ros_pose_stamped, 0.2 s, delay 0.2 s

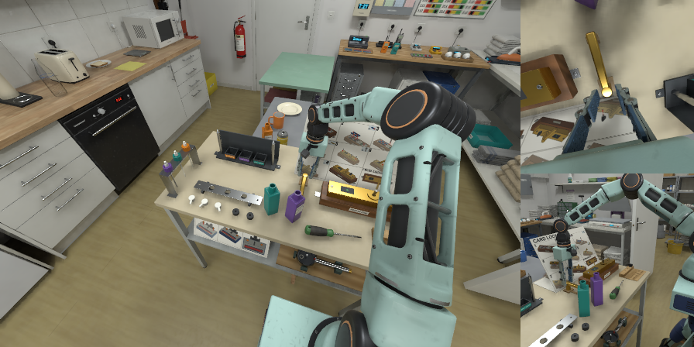R 609 145 65, 0 1 -100, 0 100 1, 38. Base. Camera -4 159 681, 65 20 -73, 30 -95 0
pose: {position: {x: 0.6086, y: 0.1449, z: 0.0654}, orientation: {x: 0.001, y: -1.000, z: -0.003, w: 0.000}}
gripper: {position: 0.0378}
base: {forward: 0.0000, left: 0.0000, turn_left: 0.000}

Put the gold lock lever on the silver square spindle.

pose: {position: {x: 0.6084, y: 0.1454, z: 0.0483}, orientation: {x: 0.001, y: -1.000, z: -0.003, w: 0.000}}
